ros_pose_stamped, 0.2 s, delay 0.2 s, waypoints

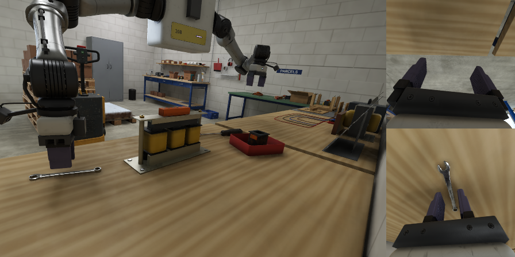R 481 -572 40, 0 0 -100, -97 23 0, 30. L 249 374 228, 0 0 -100, 0 -100 0, 94. Base. Camera 962 -583 252, -77 58 -27, 58 81 10
right_pose: {position: {x: 0.4815, y: -0.5723, z: 0.0404}, orientation: {x: -0.622, y: 0.783, z: 0.001, w: 0.001}}
right_gripper: {position: 0.0301}
left_pose: {position: {x: 0.2493, y: 0.3737, z: 0.2279}, orientation: {x: -1.000, y: 0.000, z: 0.001, w: 0.000}}
left_gripper: {position: 0.0940}
base: {forward: 0.0000, left: 0.0000, turn_left: 0.000}

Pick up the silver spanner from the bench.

right_pose: {position: {x: 0.4815, y: -0.5729, z: 0.0366}, orientation: {x: -0.623, y: 0.782, z: 0.000, w: 0.001}}
left_pose: {position: {x: 0.2494, y: 0.3734, z: 0.2278}, orientation: {x: -1.000, y: 0.000, z: 0.000, w: 0.000}}
base: {forward: 0.0003, left: -0.0002, turn_left: 0.001}
